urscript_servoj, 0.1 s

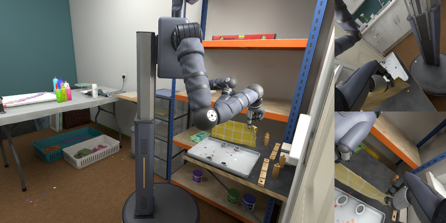R joints 8 29 -24 114 41 -71 -16, 446 -133 144, 1 0 -100, 66 75 1, 0, tips 15 32 124, 18 46 124, 7 45 63, -10 43 56, -22 42 51. L joints 30 20 -59 106 72 -88 -65, 308 -13 146, 0 -1 -100, 66 75 -1, 0, tips 15 -42 125, 16 -56 126, 6 -45 63, -10 -43 56, -22 -42 51. Torso joints 832. Base. Camera -49 -1012 482, 6 95 -29, 100 -5 4
servoj([0.1411, 0.5080, -0.4229, 1.9927, 0.7124, -1.2335, -0.2711]) # right
rq_move(255) # right
set_thumb([0.015, 0.032, 0.124]) # right
set_index([0.018, 0.046, 0.124]) # right
set_middle([0.007, 0.045, 0.063]) # right
set_ring([-0.010, 0.043, 0.056]) # right
set_little([-0.022, 0.042, 0.051]) # right
servoj([0.5321, 0.3559, -1.0285, 1.8480, 1.2512, -1.5298, -1.1353]) # left
rq_move(255) # left
set_thumb([0.015, -0.042, 0.125]) # left
set_index([0.016, -0.056, 0.126]) # left
set_middle([0.006, -0.045, 0.063]) # left
set_ring([-0.010, -0.043, 0.056]) # left
set_little([-0.022, -0.042, 0.051]) # left
set_torso([0.832])
set_base([0.000, 0.000, 0.0000])

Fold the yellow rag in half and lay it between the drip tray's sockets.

servoj([0.0151, 0.6211, -0.3270, 2.0752, 0.7995, -1.1925, -0.3101]) # right
set_thumb([0.016, 0.043, 0.122]) # right
set_index([0.018, 0.040, 0.121]) # right
set_little([-0.021, 0.041, 0.051]) # right
servoj([0.5108, 0.2673, -1.0923, 1.8660, 1.1693, -1.5107, -1.0378]) # left
rq_move(253) # left
set_thumb([0.016, -0.055, 0.122]) # left
set_index([0.018, -0.047, 0.123]) # left
set_base([0.000, 0.000, 0.0003])
